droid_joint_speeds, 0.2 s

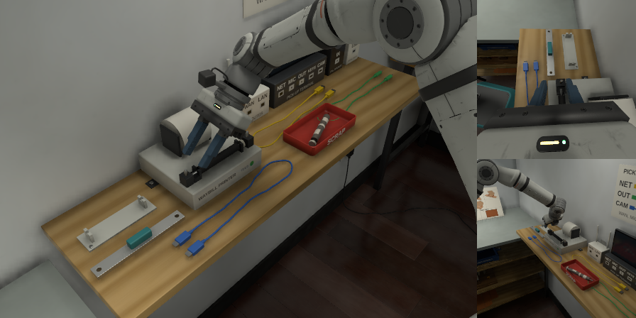R joints -6 39 86 46 66 53, 640 208 1003, -10 65 -75, 95 29 13, 38. Torso joints 491. Camera 26 439 1529, 68 -36 -64, -48 -88 -1

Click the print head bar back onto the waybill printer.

[-0.34, 0.08, -0.05, 0.01, 0.03, 0.47, 0.66, 0.000]
